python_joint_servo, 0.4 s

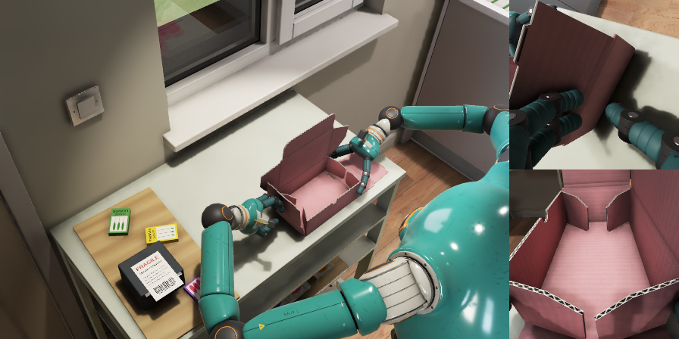R joints 55 64 -44 100 135 -51 9, 462 -90 47, -5 93 -37, 100 5 -1, 126, tips 0 -77 144, 12 71 147, -12 70 147. L joints 51 72 -28 106 120 -64 -40, 460 164 79, -2 -80 -60, -36 57 -74, 19, tips 0 19 146, 12 -17 146, -12 -18 147. Torso joints 410. Base. Camera -142 800 1242, 49 -45 -75, -66 -75 2
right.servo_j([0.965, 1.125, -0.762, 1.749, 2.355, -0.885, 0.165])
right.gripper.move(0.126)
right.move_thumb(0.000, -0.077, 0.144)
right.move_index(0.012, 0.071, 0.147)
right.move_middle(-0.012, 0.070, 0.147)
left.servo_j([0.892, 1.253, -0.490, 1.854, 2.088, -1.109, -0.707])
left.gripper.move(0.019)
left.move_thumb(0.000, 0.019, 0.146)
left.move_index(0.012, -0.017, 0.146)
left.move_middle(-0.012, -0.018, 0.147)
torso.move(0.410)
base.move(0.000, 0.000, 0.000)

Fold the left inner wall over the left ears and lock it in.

right.servo_j([0.960, 1.124, -0.762, 1.747, 2.354, -0.881, 0.160])
right.gripper.move(0.116)
right.move_thumb(0.000, -0.051, 0.152)
right.move_index(0.012, 0.053, 0.152)
right.move_middle(-0.012, 0.051, 0.152)
left.servo_j([0.951, 1.213, -0.499, 1.898, 1.975, -1.132, -0.851])
left.gripper.move(0.020)
left.move_index(0.012, -0.019, 0.147)
